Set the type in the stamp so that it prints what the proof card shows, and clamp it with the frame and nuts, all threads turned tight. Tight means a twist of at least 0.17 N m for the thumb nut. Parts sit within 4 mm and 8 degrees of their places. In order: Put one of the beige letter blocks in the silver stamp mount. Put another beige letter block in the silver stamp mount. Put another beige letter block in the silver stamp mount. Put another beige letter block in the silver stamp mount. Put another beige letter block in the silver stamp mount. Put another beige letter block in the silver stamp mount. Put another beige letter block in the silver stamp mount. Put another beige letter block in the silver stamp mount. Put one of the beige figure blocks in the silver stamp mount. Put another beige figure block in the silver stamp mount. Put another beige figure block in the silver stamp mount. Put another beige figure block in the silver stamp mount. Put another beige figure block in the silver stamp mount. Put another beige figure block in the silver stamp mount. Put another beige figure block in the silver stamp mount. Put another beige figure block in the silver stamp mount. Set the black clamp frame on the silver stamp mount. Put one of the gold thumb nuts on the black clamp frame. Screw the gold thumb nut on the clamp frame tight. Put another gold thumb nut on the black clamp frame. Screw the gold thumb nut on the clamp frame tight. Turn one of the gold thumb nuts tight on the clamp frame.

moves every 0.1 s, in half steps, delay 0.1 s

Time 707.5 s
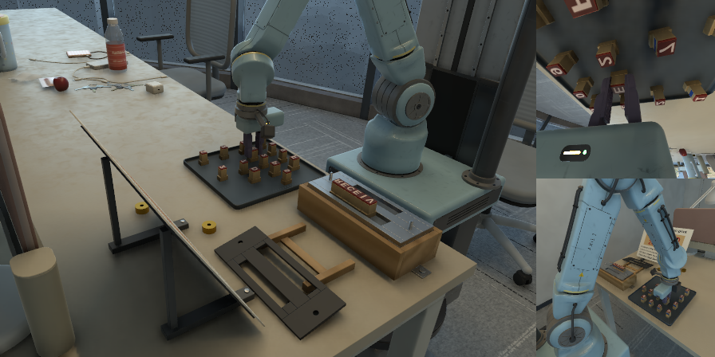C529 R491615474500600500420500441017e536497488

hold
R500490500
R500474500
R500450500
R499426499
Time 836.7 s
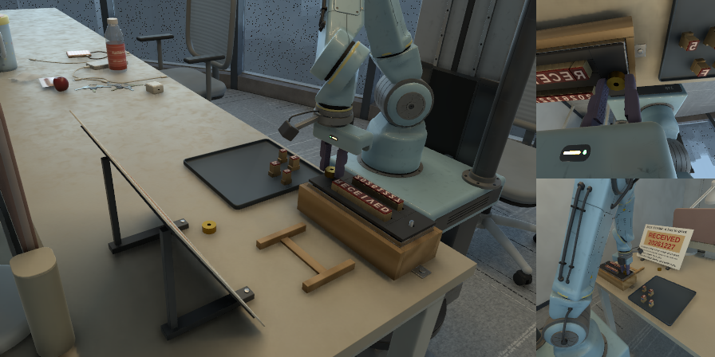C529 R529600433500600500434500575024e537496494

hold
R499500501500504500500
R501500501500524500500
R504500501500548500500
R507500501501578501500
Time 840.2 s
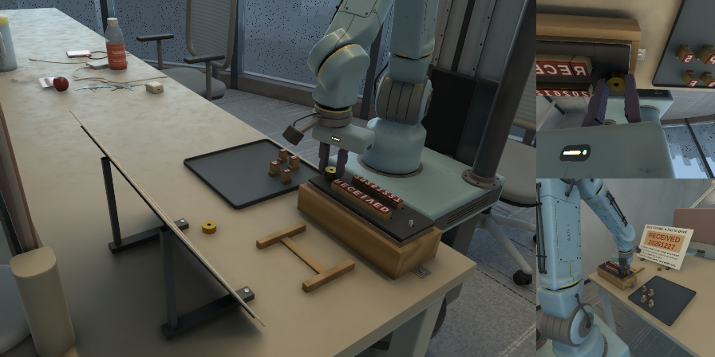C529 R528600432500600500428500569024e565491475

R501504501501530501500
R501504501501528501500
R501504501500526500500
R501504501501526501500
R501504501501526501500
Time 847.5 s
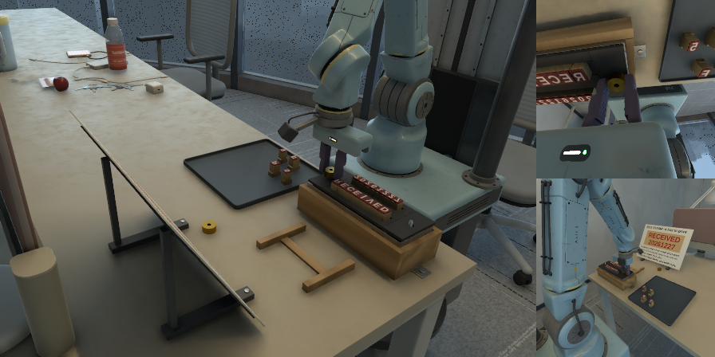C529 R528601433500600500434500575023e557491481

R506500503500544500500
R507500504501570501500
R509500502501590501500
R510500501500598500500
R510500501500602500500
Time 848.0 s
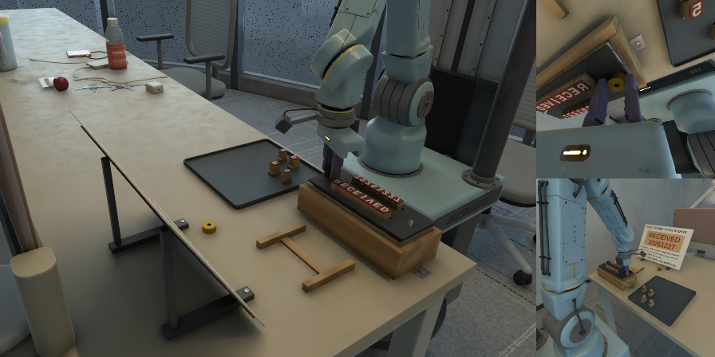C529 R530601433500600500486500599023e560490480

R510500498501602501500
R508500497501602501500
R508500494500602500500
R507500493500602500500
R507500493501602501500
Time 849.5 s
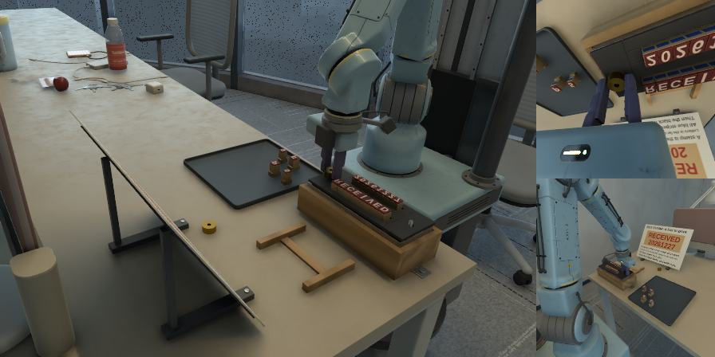C529 R531601427500600500530500405023e569492470

R490502502500610500500e517506478
R489502503500612500500
R489502506501614501500
R492502509501612501500
R493502510500612500500
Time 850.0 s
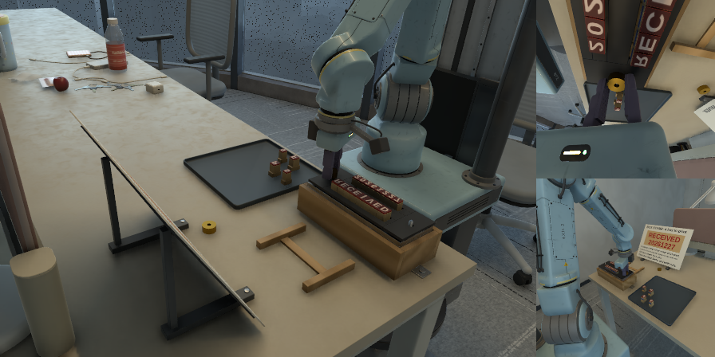C529 R528601428500600500431500427023e574493465

R496502510500610500500
R498502511501610501500
R500502511501612501500
R502502513501612501500
R503502511501612501500
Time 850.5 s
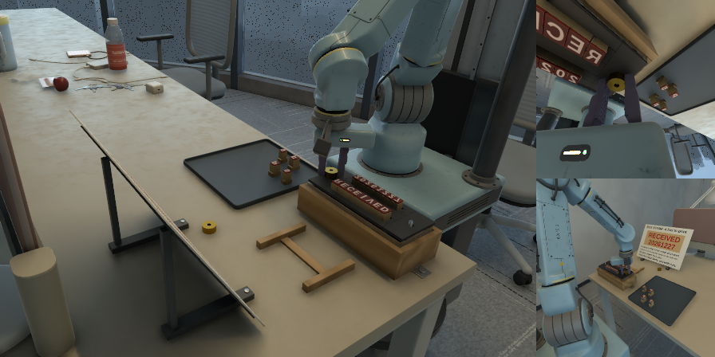C529 R528601431500600500403500524023e581496460

R505502510501612501500
R506502508500612503500
R507502507500612503500
R509502505501612501500
R509502502501596501500e562554435
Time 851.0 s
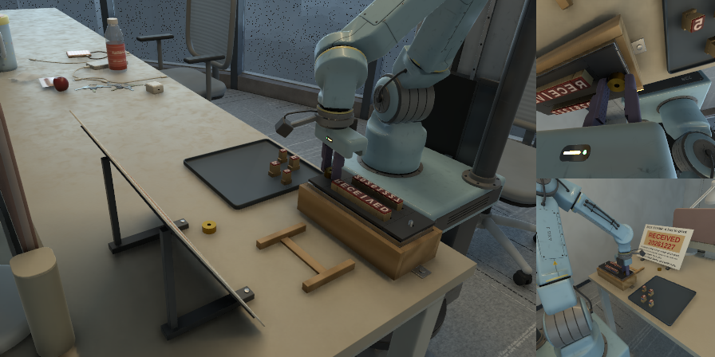C529 R530601433501600499474501597023e594502449

R506502503501574501506e565570424
R504502501501546501500e545560439
hold
R499502501
hold
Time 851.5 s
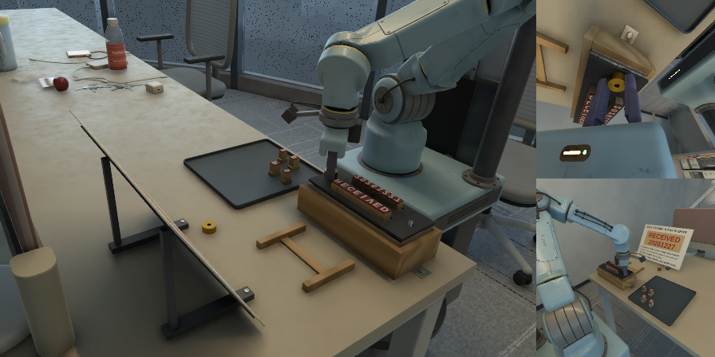C529 R531601433500600499522501598023e603513438

hold
hold
R499502501503500500510
R499502501503500500507
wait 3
R500500503e504506496
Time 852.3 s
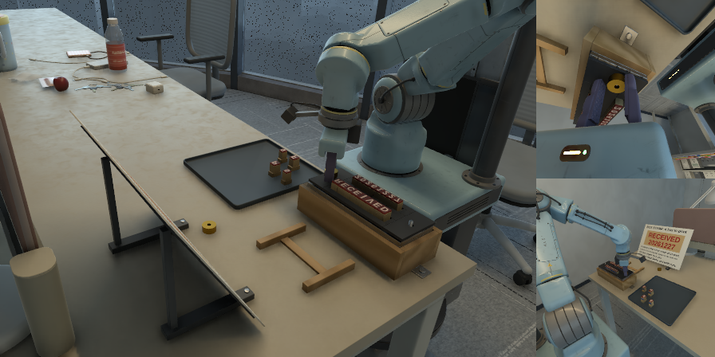C529 R531601433500600500522500598030e603513437

R500500506500494500500e504506496
R499500504500474500500e493490510
R494500503499448499500
R489500500499418499500
R487500496499398499500
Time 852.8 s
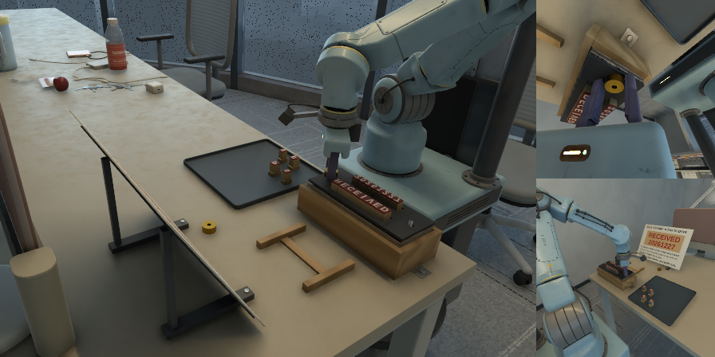C529 R530601434500600500493500600030e599508442

R487498493500390500500
R488498492500390500500
R491500489499390499500
R492500488499390499500
R495500487499388499500
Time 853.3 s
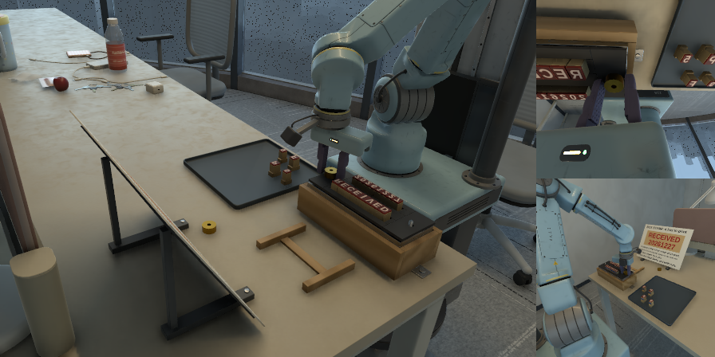C529 R527601432500600500411500545030e585498455

R499500486499388499500
R501498484500388500500
R504498487500390500500
R508500488501390499500
R508500488501388499500
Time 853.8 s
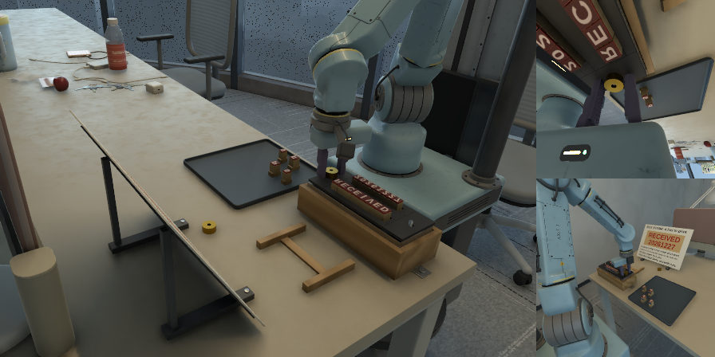C529 R527601428500600500418500443030e576494462

R511500491499388499500
R513500495499390499500
R514500497500390500500
R515500498500390500500
R514500505501390499500
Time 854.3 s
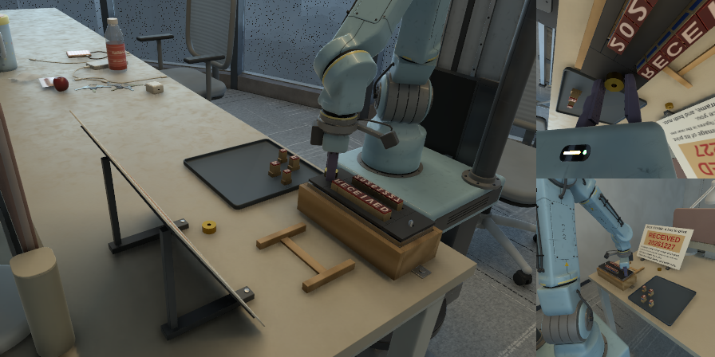C529 R531601427500600500520500402030e571492468

R513500507501388499500
R512500508499388499500
R509500511499388499500
R508500512500390500500
R505500513500394500500
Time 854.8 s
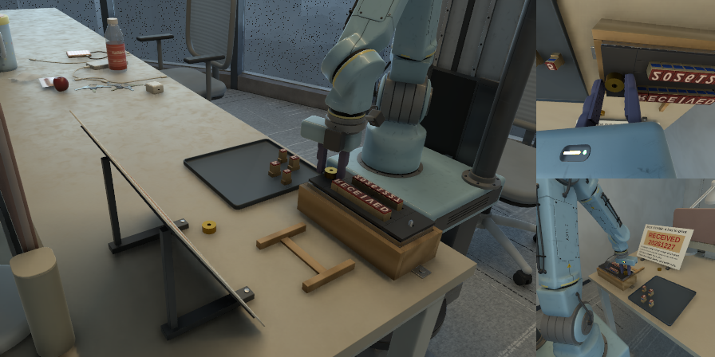C529 R534601429500600500591500459030e567491474

R501500514499396499500e495496514
R498500514499398499500
R496500513500398500500
R495500512500400500500
R492500509499398499500
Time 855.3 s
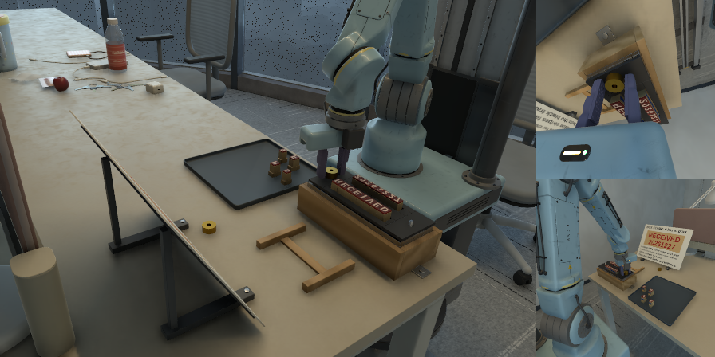C529 R533601432500600500584500554030e565490478

R490498507499400499500
R489500506500398500500
R487500505500398500500
R486500501499400499500
R487500499499400499500
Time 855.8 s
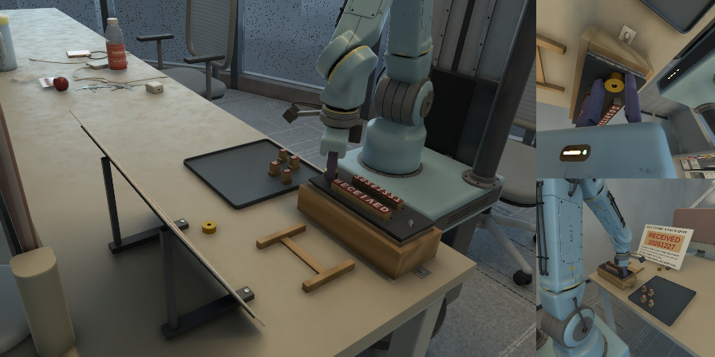C529 R531601434500600500503500600030e560490480

R489500498500404500500
R491500495500422500500
R495500493499444499500
R498500496499464499500
R499500499500484500500
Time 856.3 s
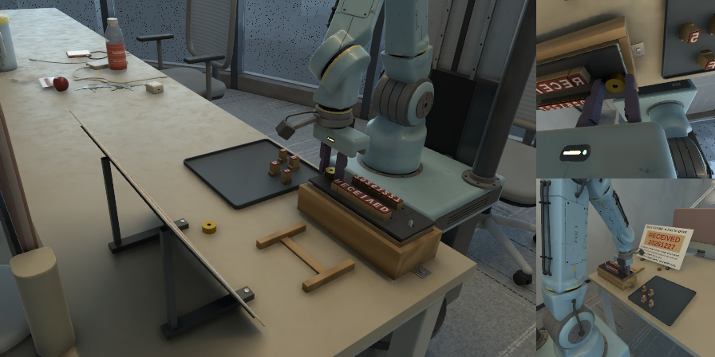C529 R528601433500600499437500577030e557491481

hold
hold
hold
R500500500500500500491
hold
hold
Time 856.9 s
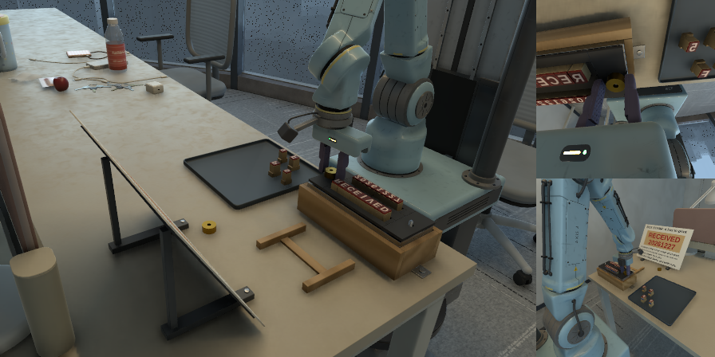C529 R528601433500600500434500575026e557491481

hold
R501500501500514500494
R504500501500536500500
R506500503500562500500
R509500502501584499500
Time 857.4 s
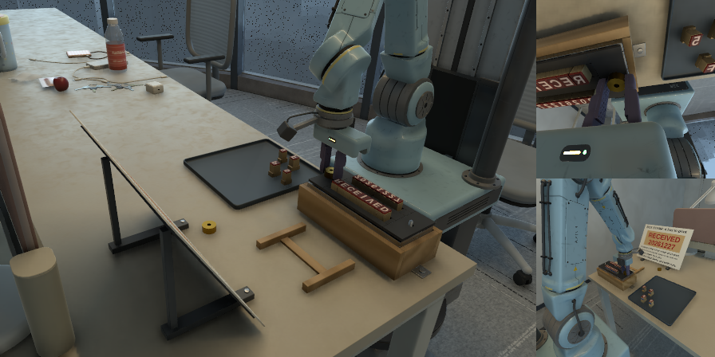C529 R529601433500600499448500586023e558491481

R509500502503596500500
R510500501501602501506
R510500498501602501500
R508500497501600501500
R508500494501600501500
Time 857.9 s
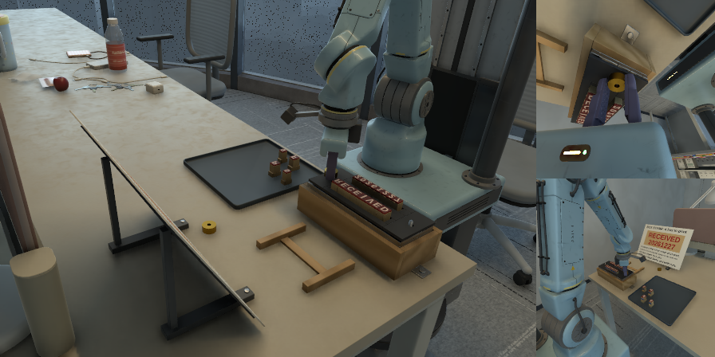C529 R531601433500600500537500593023e562490479

R507500493501602501500
R507500493501602501500
R504502490500602500500
R504502490500600500500
R501502490501602501500
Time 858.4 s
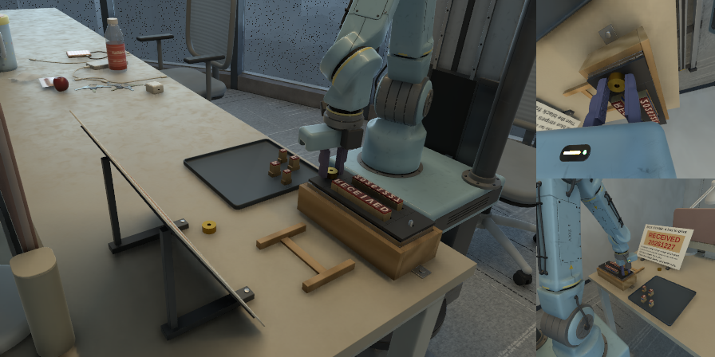C529 R533601431500600500598500522023e565491476

R498502490501604501500
R497502489500608500500
R494502489500610500500
R491502492500610500500
R490502493501610501500e516506477
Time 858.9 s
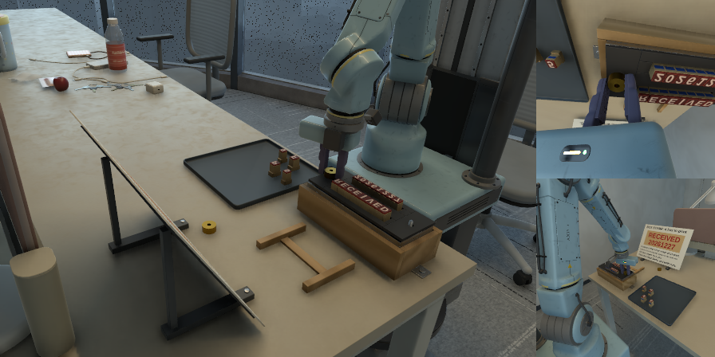C529 R533601428500600500570500429023e567491472

R488502495501614501500e517506475
R489502498501612501500e515506478
R489502500500610500500e513506480
R487502502500610500500
R487502505501612501500
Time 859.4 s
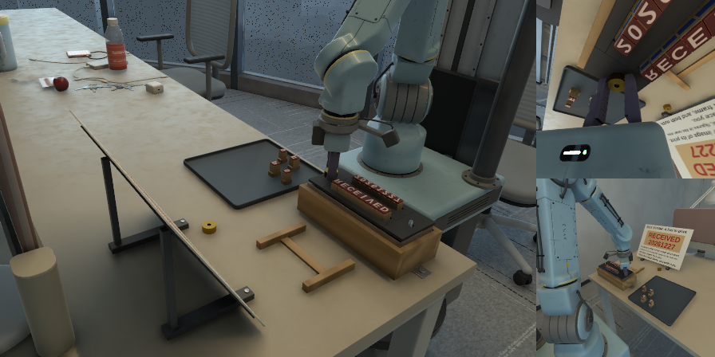C529 R530601428500600500472500404023e572493466

R490502507501612501500
R492502509501612501500
R493502510501610501500
R495502512501612501500
R498502511501612501500
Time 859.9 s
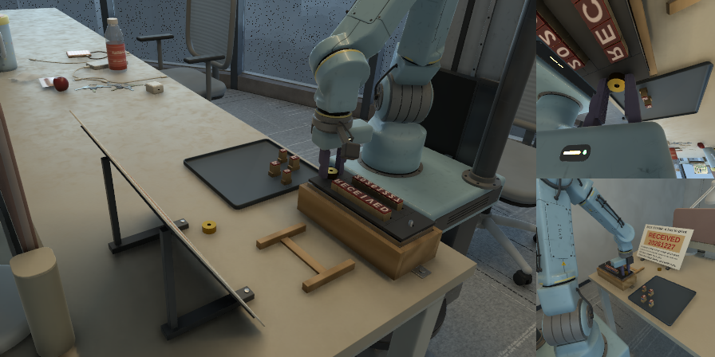C529 R528601430500600500403500477023e578495461

R500502511501612501500
R503502511500614503500
R505502510500612503500
R507502510501610501500
R509502508501612501500
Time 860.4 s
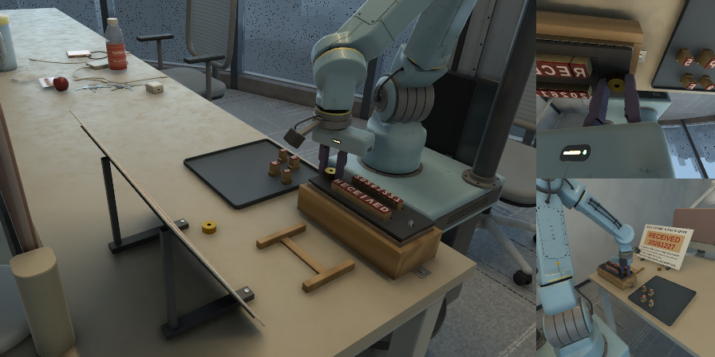C529 R529601432500600499433501574023e588499453

R509502505501612501500
R507502504501602501500e562558432
R506502503501580501500e563574422
R504502501503554503500e549570431
hold
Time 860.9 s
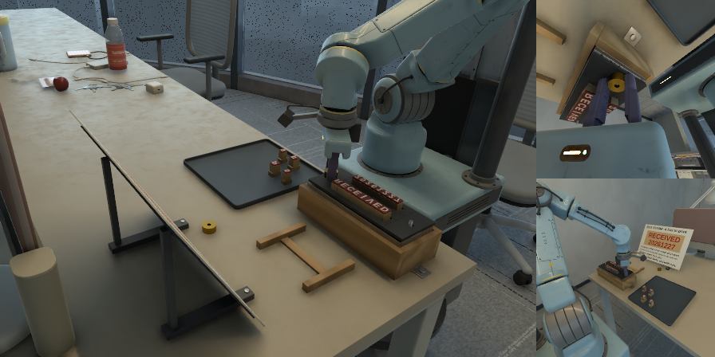C529 R531601433500600499516501599023e603514437

R499502501503506500500
hold
R499502501500500500500
hold
hold
R499502501500498500510
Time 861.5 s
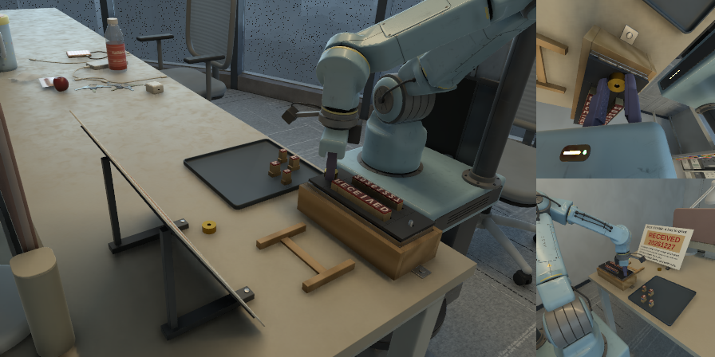C529 R531601433500600499522501598023e604515436

R499502501500498500507
hold
hold
R500500503e503508494
R502500504e508512491
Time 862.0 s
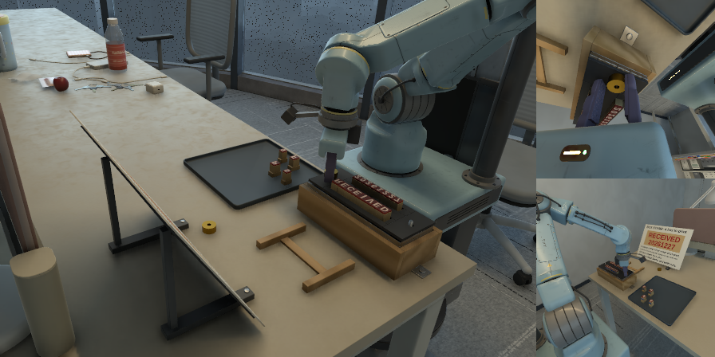C529 R531602433500600499521501598030e604515436

R500500506500490500500e505512491
R496500504501468499500e501510490
R492500500501440499500e489496500
R489500498500412500500
R487500496499396499500
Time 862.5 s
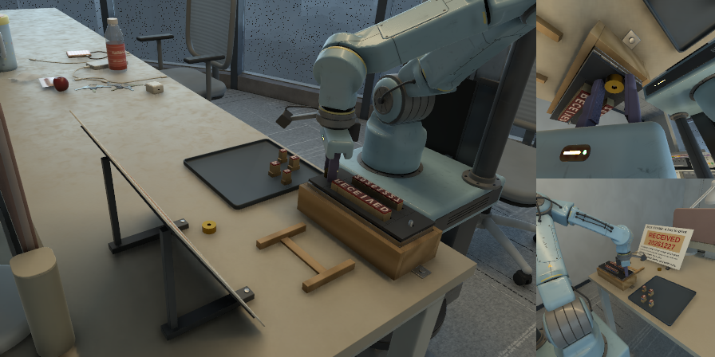C529 R530602434500600500478500598030e602514436

R488500495499392499500
R488500492499390499500
R491500489500390500500
R492498488500390500500
R497498486499392499500
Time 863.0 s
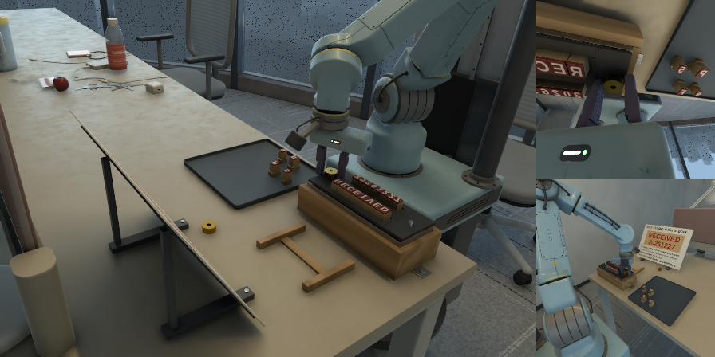C529 R527602432500600500405500530030e589501450

R499500486499392499500
R502500486500390500500
R505500486501390499500
R507500487500392497500
R509500490499392499500
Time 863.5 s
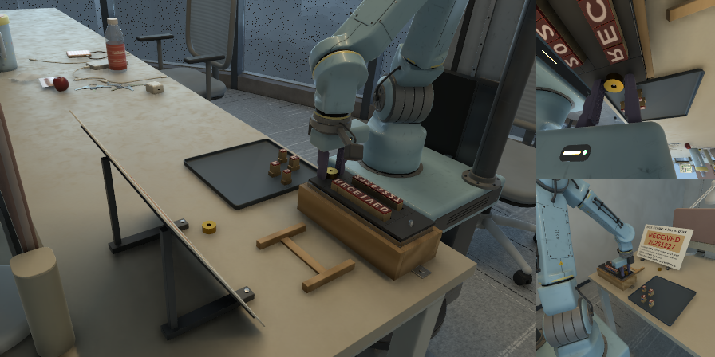C529 R528602428500600500426500433030e578496459

R512498492499390499500
R514500494500390500500
R513500498500390500500
R513500501500400500500
R509500505500424500500
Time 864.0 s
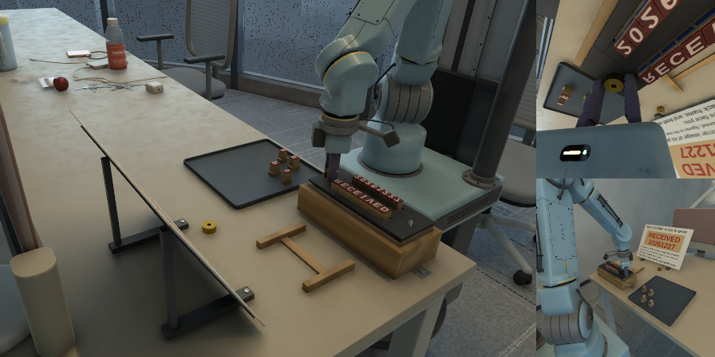C529 R531602427500600500518500402030e572493466

R506500505500450500500
R503500503500478500500
hold
hold
hold
R500500500500500500491
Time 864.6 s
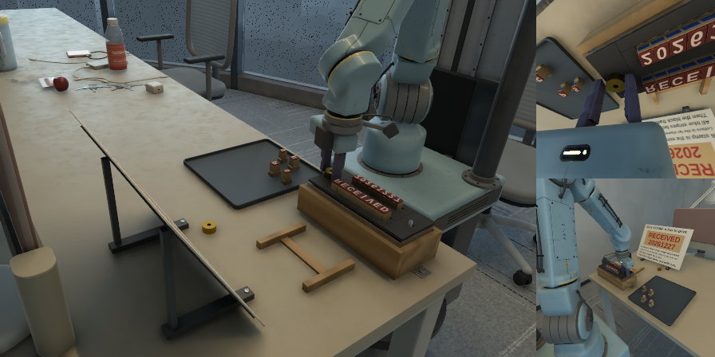C529 R532602427500600500540500408030e572492468

hold
hold
hold
R497500500500510500494
R494500500500532500500
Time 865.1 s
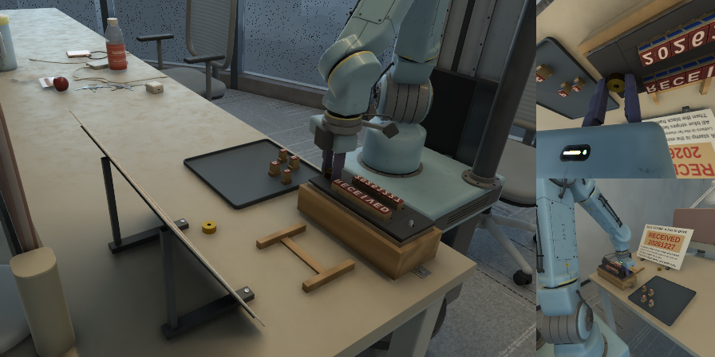C529 R532602427500600500537500407023e572492468

R492500500500560500500e512504484
R490500502500588500500
R489500503501606501500
R489500503501610501500
R489500506500610500500
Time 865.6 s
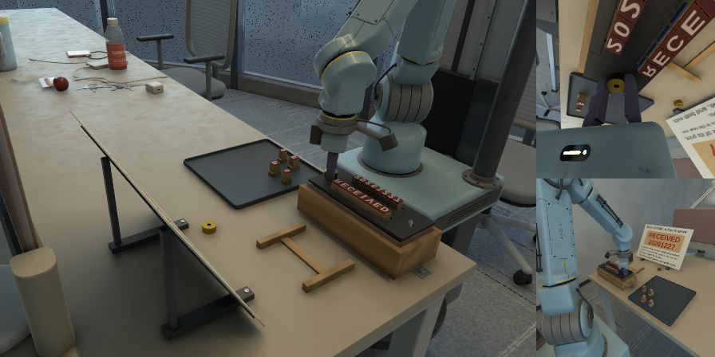C529 R529602428500600500459500409023e576494463

R490500507500612500500
R493500510501612501500e531516469
R495500512501610501500e537518466
R498500511501608501500
R498500511500610500500
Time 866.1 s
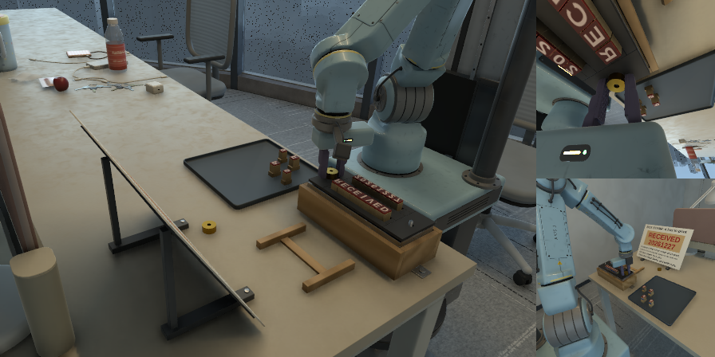C529 R528602430500600500400500491023e584498455

R500500511501610501500
R503500511501610501500
R505502510500610503500
R506502508501610501500
R507502507501610501500
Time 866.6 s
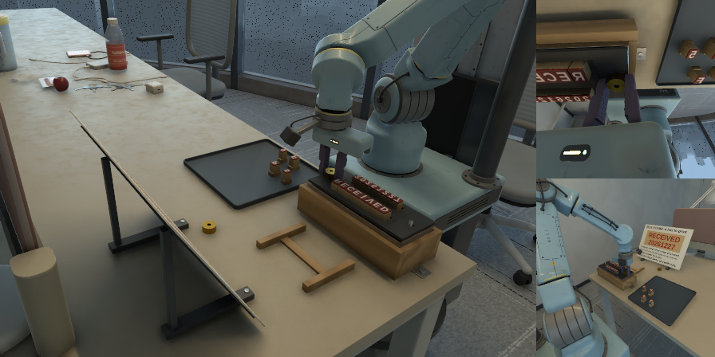C529 R529602433501600500442501582023e596507443

R509502505501612501500
R507502504501600501500e547570440
R506502503501578501500e541578437
R504502501501550501500e529568448
R501502501503522500500
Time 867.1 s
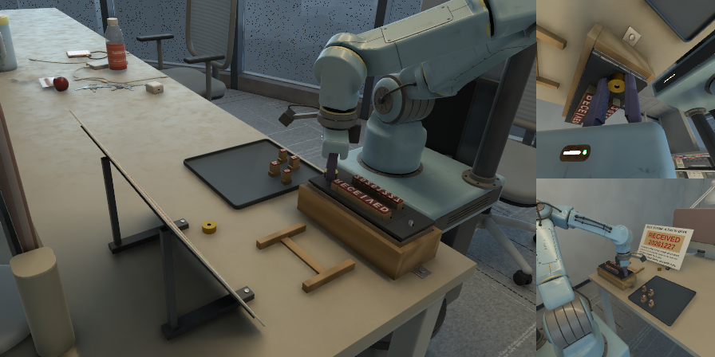C529 R531602433500600499519501598023e608525428

R499502501503506500506
R499502501
hold
hold
hold
R499502501500498500510
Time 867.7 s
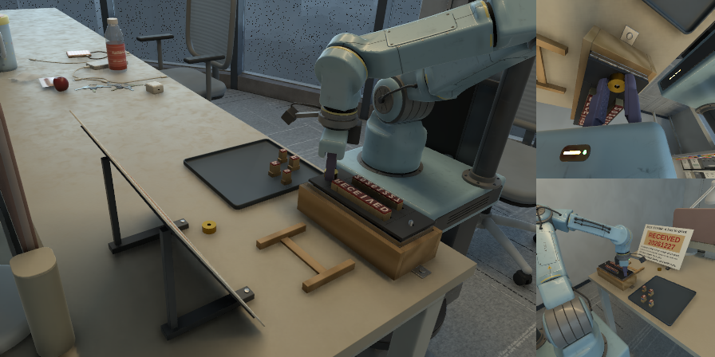C529 R531602433500600500522500598023e608526427

R499502501500498500507
hold
hold
R501500501
R502500504e504512493
R500492506e507518490
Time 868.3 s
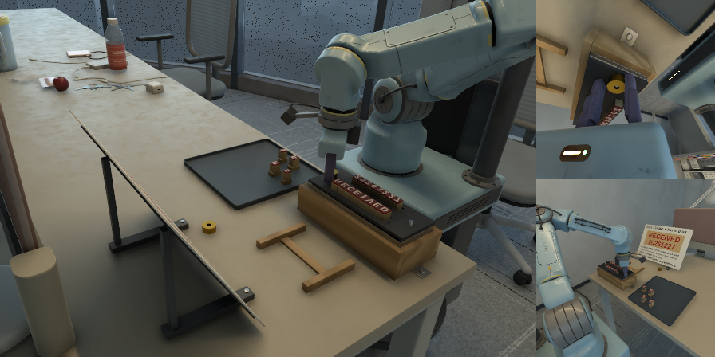C529 R531602433500600499521501598030e608527427

R500476503e508508500
R494464497500490500500e501484514
R483464489500466500500
R467476483501440499500
R457490476501418499500
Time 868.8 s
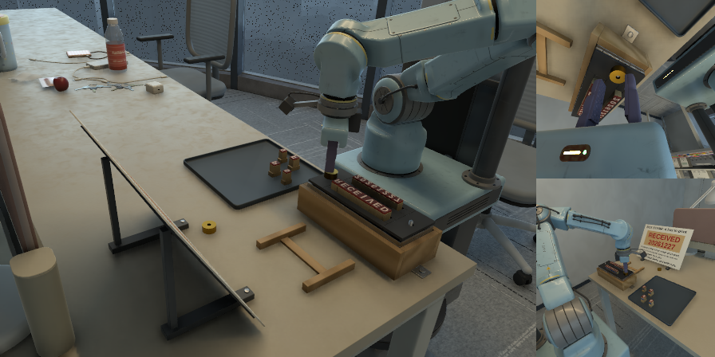C529 R529595432500600500504500600030e605522430

R451498474499408499500
R452502475499410499500e431450534
R451502474499410499500e425452537
R452504472497408500500e428464531
R449504472497406500500e429476524
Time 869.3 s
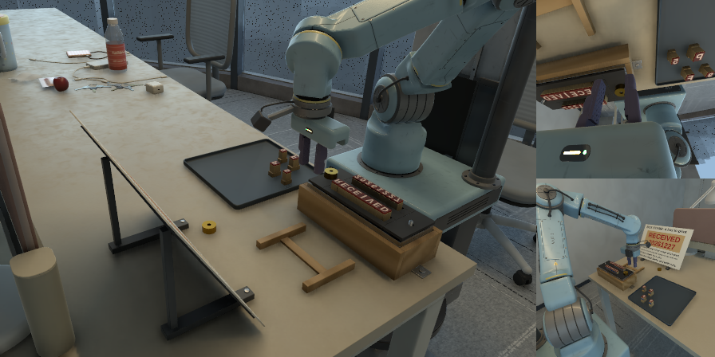C529 R515595425501600500427500569030e586509439

R448506471500402500500
R449508472500402500500
R451510474499404499500
R448510474499404499500
R448512471499402499500
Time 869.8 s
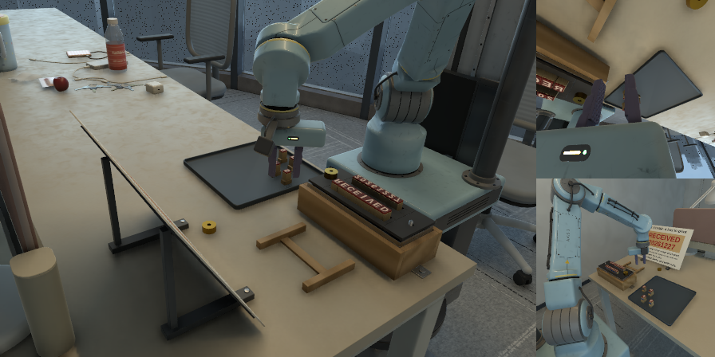C529 R501597418500600500401500483030e567508442

R451514471499402499500
R449516472499404499500
R448516474499404499500
R449516472500404500500
R452518475499404501500
